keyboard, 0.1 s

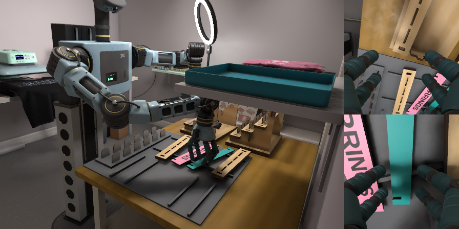R 130 427 797, 0 100 0, 66 0 -75, 40, tips 18 -28 131, 19 28 131, -19 28 131, -19 -28 131. L 112 278 1141, 0 100 3, 95 1 -33, 60, tips 19 38 131, 19 -38 131, -19 -38 131, -19 38 131. Base. Camera 470, 2 31 95, 100 -5 0

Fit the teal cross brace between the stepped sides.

R> f1 w1 L> a1 r1 s1 q1
